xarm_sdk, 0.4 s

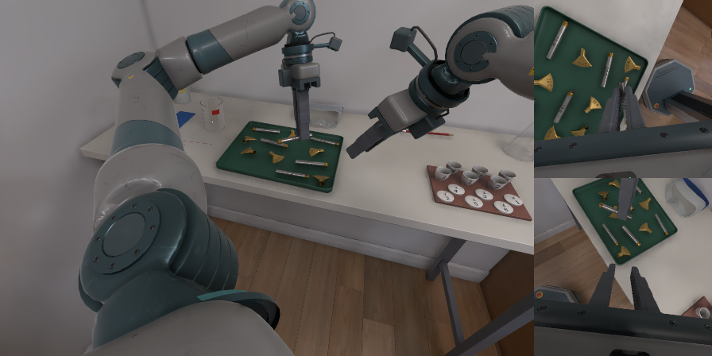R 465 382 170, -1 53 -85, 100 7 4, 30. L 440 547 120, 0 -26 -97, -22 -94 25, 10. Camera 94 79 470, 35 67 -65, 89 -46 0
right.set_servo_cartesian([465.0, 382.1, 170.1, 177.4, -31.9, 95.6])
right.set_gripper_position(197)
left.set_servo_cartesian([440.2, 546.9, 120.4, 165.4, -3.3, -12.1])
left.set_gripper_position(64)

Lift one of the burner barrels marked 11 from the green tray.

right.set_servo_cartesian([465.5, 398.4, 169.8, 192.1, -37.6, 71.6])
left.set_servo_cartesian([493.3, 508.2, 154.4, 158.7, -0.6, 0.3])
left.set_gripper_position(0)
